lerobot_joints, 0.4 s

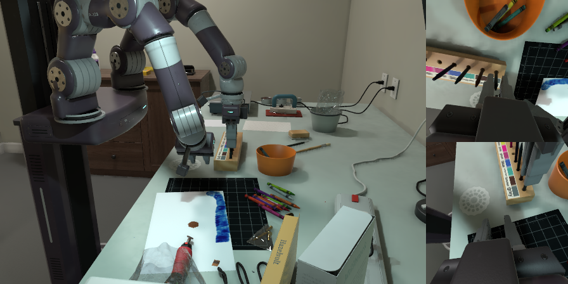R joints 20 18 55 87 55 55 -156, 380 -146 70, 0 71 -70, 100 0 -1, 30. L joints -32 41 16 79 0 44 32, 461 -59 88, 0 0 -100, 1 -100 0, 16. Torso joints 630. Base. Camera 539 -1031 442, -13 93 -34, 99 13 -1
{"right_j1.pos": 19.9, "right_j2.pos": 17.9, "right_j3.pos": 54.8, "right_j4.pos": 86.5, "right_j5.pos": 54.5, "right_j6.pos": 55.1, "right_j7.pos": -155.7, "right_grip.pos": 32, "left_j1.pos": -31.8, "left_j2.pos": 40.5, "left_j3.pos": 16.4, "left_j4.pos": 78.6, "left_j5.pos": -0.2, "left_j6.pos": 44.2, "left_j7.pos": 32.3, "left_grip.pos": 17, "t1.pos": 630.2, "forward.pos": 0.0, "left.pos": 0.0, "turn_left.pos": 0.0}

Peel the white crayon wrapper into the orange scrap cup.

{"right_j1.pos": 19.9, "right_j2.pos": 17.9, "right_j3.pos": 54.8, "right_j4.pos": 86.6, "right_j5.pos": 54.6, "right_j6.pos": 55.1, "right_j7.pos": -155.7, "right_grip.pos": 32, "left_j1.pos": -31.9, "left_j2.pos": 39.8, "left_j3.pos": 15.9, "left_j4.pos": 78.6, "left_j5.pos": -0.3, "left_j6.pos": 45.6, "left_j7.pos": 32.5, "left_grip.pos": 17, "t1.pos": 630.3, "forward.pos": -0.1, "left.pos": 0.0, "turn_left.pos": 0.0}
